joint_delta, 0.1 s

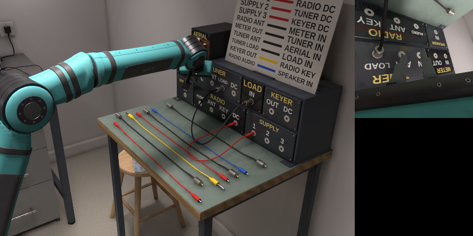R joints 2 20 73 32 50 -47, 1001 52 187, 62 38 -69, -53 85 -1, 27. Camera 15 -841 688, 62 64 -45, 72 -70 -1

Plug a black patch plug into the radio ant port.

R492527471569576375500
